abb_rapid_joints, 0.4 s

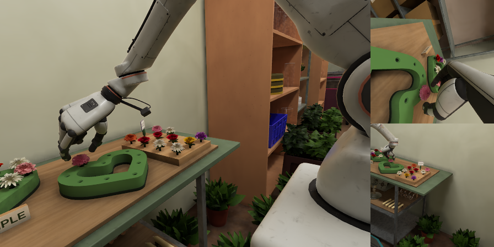R joints -3 32 98 -98 -46 37, 739 172 102, 56 3 -83, -5 100 0, 34, tips 21 28 176, 22 105 178, 9 62 104, -14 58 91, -31 56 82. Torso joints 516. Base. Camera 92 404 318, 64 -73 -24, -76 -65 -6
MoveAbsJ [-3.3,31.8,98.3,-97.9,-45.8,37.4], vmax, fine, tool0;
g_MoveTo 34.4;
Set_thumb [21.1,28.0,176.2];
Set_index [21.7,105.2,178.3];
Set_middle [8.8,62.2,104.4];
Set_ring [-14.0,58.1,91.3];
Set_little [-30.7,56.3,81.8];
Set_torso [516.3];
Set_base [0.0,0.0,0.0];

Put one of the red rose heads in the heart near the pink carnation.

MoveAbsJ [4.1,27.0,101.4,-98.4,-48.2,37.8], vmax, fine, tool0;
g_MoveTo 34.7;
Set_thumb [21.3,27.6,176.2];
Set_index [21.6,104.4,177.9];
Set_middle [8.8,62.4,104.7];
Set_ring [-14.0,57.3,93.5];
Set_little [-30.5,55.8,84.5];
Set_base [-0.3,0.1,0.0];
